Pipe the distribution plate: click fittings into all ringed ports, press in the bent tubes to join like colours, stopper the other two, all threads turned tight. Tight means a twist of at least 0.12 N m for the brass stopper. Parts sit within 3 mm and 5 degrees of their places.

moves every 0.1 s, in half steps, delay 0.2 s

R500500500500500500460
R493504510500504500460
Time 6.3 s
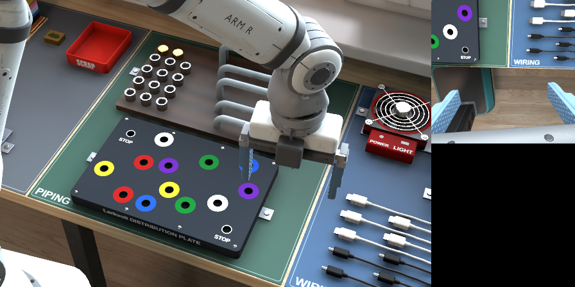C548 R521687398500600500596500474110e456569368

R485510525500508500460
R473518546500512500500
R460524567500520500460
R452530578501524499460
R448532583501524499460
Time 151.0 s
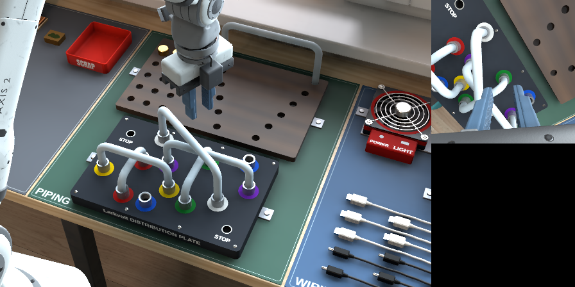C548 R490706458500600500574500567025e454581402

R549498589500480500500
R549498589501480499500
R549498589501480499500
R547498587501480499500
R549498589501480499500
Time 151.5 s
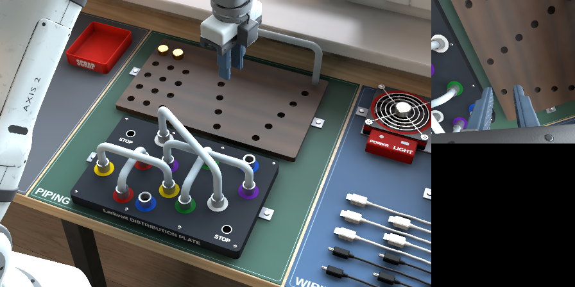C548 R503706483500600500560500580025e462596416

R549498589500480500500
R549498589500480500500
R547498585503480500500
R541496576503482500500
R530496555501488499500
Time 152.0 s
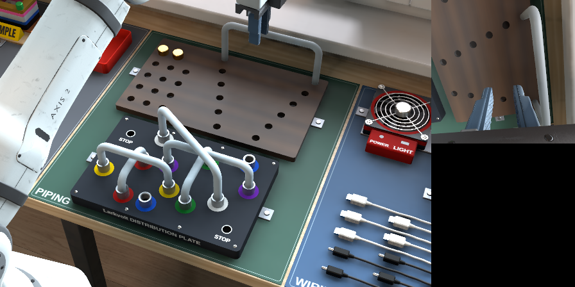C548 R515705506499600499543501590025e470620430

R521498536501494499500
R511496518
R503498506501498499500
hold
hold
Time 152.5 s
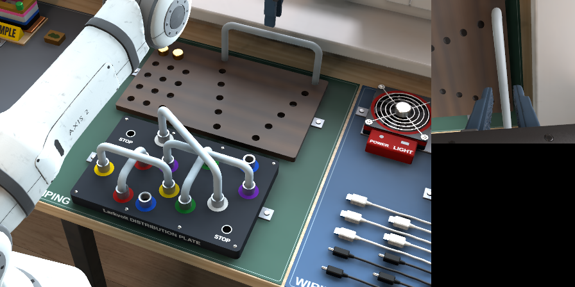C548 R520705515500600500537500593025e473638435

R500512500
R499526499
R499534499
R500536500
R500532500
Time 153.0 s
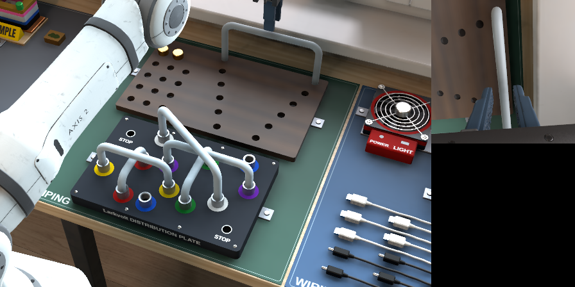C548 R520710515500600500537500593025e473639436

R500526500
R500516500
R500508500
R500504500
R500500500500500500475
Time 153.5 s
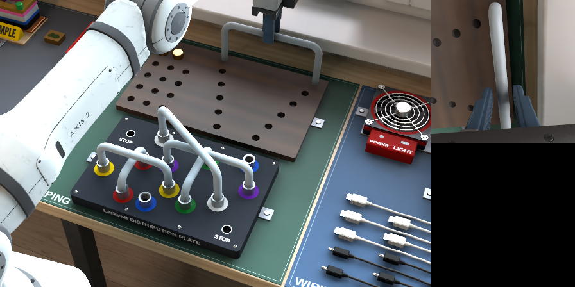C548 R520716515500600500537500593025e473641436

hold
hold
R500500497
hold
hold
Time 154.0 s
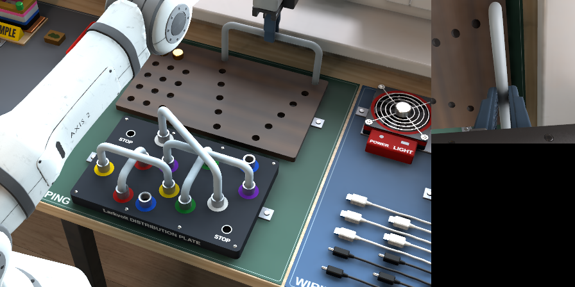C548 R520716515500600500537500593012e473641436

R500496500
R500478500
R499458499
R494446489500494500500
R489444476500488500500
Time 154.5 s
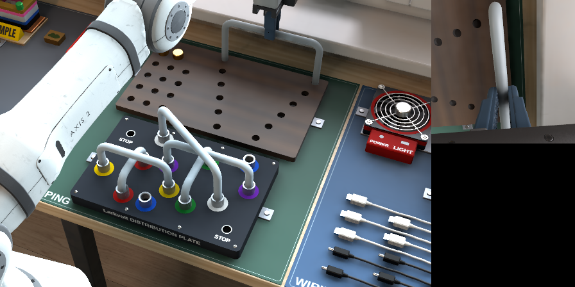C548 R520712515500600500537500593012e473639436

R480444451500482500500
R469444428500478500500
R461448409500478500500
R460458402499476501500
R458464401499474501500
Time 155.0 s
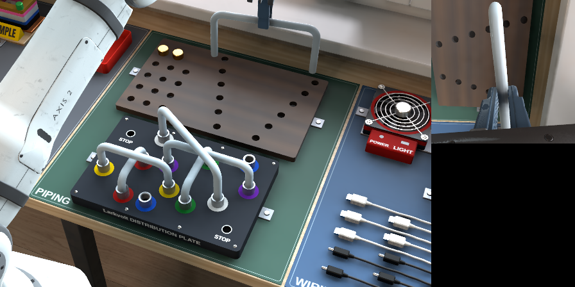C548 R514697500501600501521499598012e467609424

R455464401499474501500
R455462401499476501500
R457464400499476501500
R457468400497476500500
R455474398497474500500
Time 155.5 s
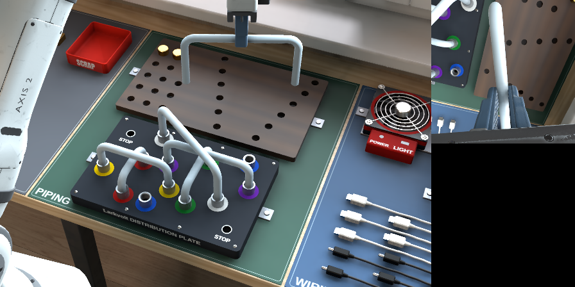C548 R502687473500600501497499600012e457584404

R455484398499474501500
R458498398499476501500
R460522405499476501500
R463546416497476500500
R474568440499478499500
